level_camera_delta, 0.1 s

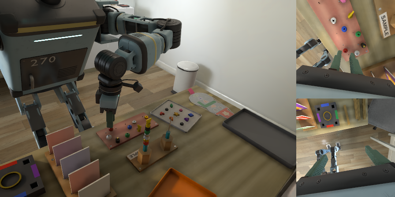R -455 234 370, 0 100 0, -74 0 -67, 110. L -84 455 539, -1 100 0, -1 0 -100, 24. Base. Camera 507, 5 55 84, 100 -9 0

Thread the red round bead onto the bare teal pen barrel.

L500510501
